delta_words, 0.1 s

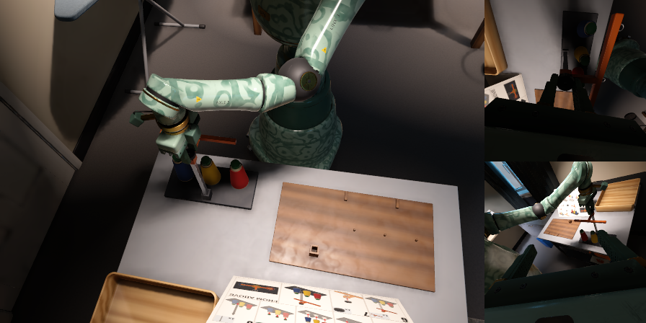R -266 504 825, 45 40 -80, -89 23 -39, 110. L -206 753 448, 1 100 -2, 35 2 94, 27. Base. Camera 1020, -9 87 48, 99 10 0

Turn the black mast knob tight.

R right 0 L away 2 tipaway 1 cw 3 open 17
